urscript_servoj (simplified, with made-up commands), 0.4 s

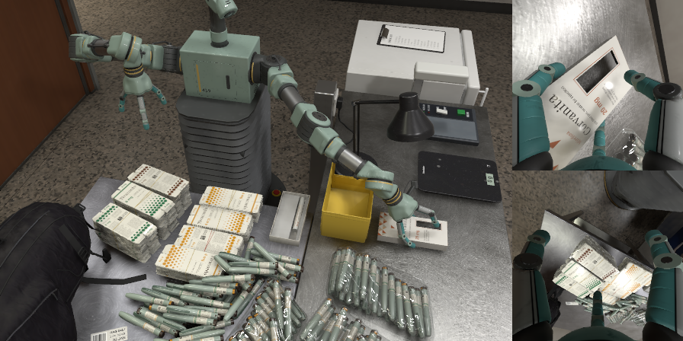R joints 122 32 -87 98 -108 133 113, 428 -140 1080, 0 0 -100, 0 100 0, 142, tips 0 -82 147, 71 41 147, -71 41 147. L joints 91 30 113 35 31 50 28, 502 806 818, 0 65 -76, 1 76 65, 102, tips 0 52 147, 57 -26 147, -56 -27 147. Torso joints 231. Camera 1561 576 1995, -70 -21 -68, -25 97 -3
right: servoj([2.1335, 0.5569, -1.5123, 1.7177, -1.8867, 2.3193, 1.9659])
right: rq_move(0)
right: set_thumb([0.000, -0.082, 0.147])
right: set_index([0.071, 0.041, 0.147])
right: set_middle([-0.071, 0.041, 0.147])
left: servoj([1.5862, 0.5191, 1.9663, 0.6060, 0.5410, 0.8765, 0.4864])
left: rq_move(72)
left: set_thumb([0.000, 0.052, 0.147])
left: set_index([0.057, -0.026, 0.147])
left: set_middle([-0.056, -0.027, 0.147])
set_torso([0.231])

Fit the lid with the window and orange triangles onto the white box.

left: servoj([1.6193, 0.4876, 1.9295, 0.6440, 0.5297, 0.8691, 0.4905])
left: rq_move(54)
left: set_thumb([0.000, 0.064, 0.146])
left: set_index([0.054, -0.034, 0.146])
left: set_middle([-0.054, -0.034, 0.146])
